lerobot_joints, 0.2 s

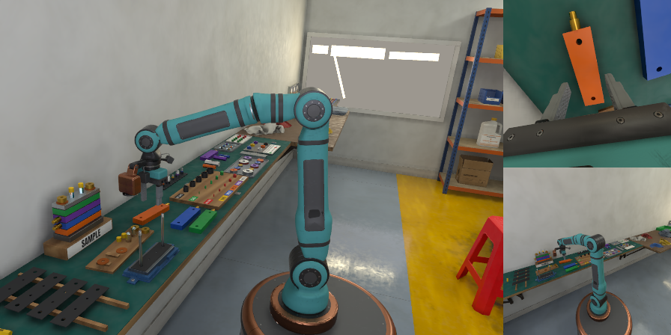R joints 8 1 109 0 70 -67, 640 -78 865, 0 0 -100, -86 51 0, 56. Base. Camera 435 1218 1442, -11 -94 -32, -99 9 6
{"j1.pos": 7.7, "j2.pos": 0.5, "j3.pos": 109.3, "j4.pos": 0.0, "j5.pos": 70.1, "j6.pos": -67.1, "grip.pos": 51, "forward.pos": 0.0, "left.pos": 0.0, "turn_left.pos": 0.0}

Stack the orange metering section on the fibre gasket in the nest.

{"j1.pos": 7.6, "j2.pos": 0.7, "j3.pos": 110.0, "j4.pos": 0.0, "j5.pos": 69.2, "j6.pos": -67.1, "grip.pos": 51, "forward.pos": -0.1, "left.pos": -0.1, "turn_left.pos": 0.0}
